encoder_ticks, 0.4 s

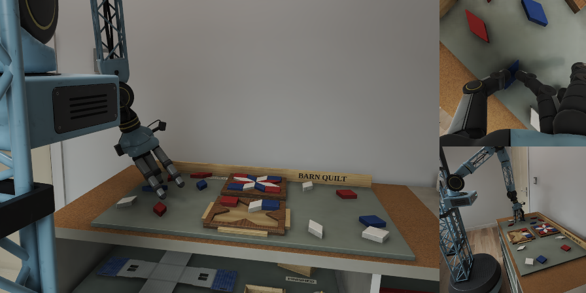R joints -18 51 -4 123 63 -17 80, 632 58 47, 30 -24 -92, -62 -78 0, 8, tips 0 -16 176, 30 117 163, 0 15 179, -30 116 165. Torso joints 635. Camera -352 -446 391, 93 29 -21, 30 -95 2
1848,2629,2007,3451,2769,1850,2957,8,0,-16,176,30,117,163,0,15,179,-30,116,165,635

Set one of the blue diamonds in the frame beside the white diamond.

1892,2582,2020,3488,2687,1852,2938,0,0,-13,175,30,118,162,0,9,177,-30,116,164,635
